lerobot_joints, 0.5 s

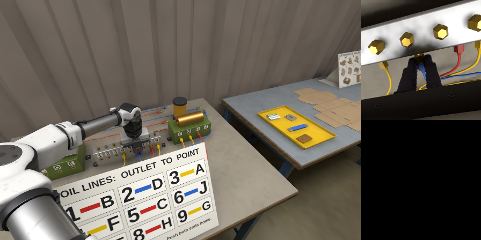R joints -39 102 106 92 -101 -74 -49, 789 -43 56, 0 1 -100, -1 -100 -1, 15. Torso joints 675. Base. Camera 250 -32 630, 74 -30 -61, -37 -93 0
{"j1.pos": -39.2, "j2.pos": 102.0, "j3.pos": 105.9, "j4.pos": 92.0, "j5.pos": -101.5, "j6.pos": -74.3, "j7.pos": -49.3, "grip.pos": 13, "t1.pos": 675.3, "forward.pos": 0.0, "left.pos": 0.0, "turn_left.pos": 0.0}

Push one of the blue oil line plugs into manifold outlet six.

{"j1.pos": -38.0, "j2.pos": 101.2, "j3.pos": 106.0, "j4.pos": 88.9, "j5.pos": -101.5, "j6.pos": -74.8, "j7.pos": -48.6, "grip.pos": 0, "t1.pos": 675.3, "forward.pos": 0.1, "left.pos": 0.0, "turn_left.pos": 0.0}
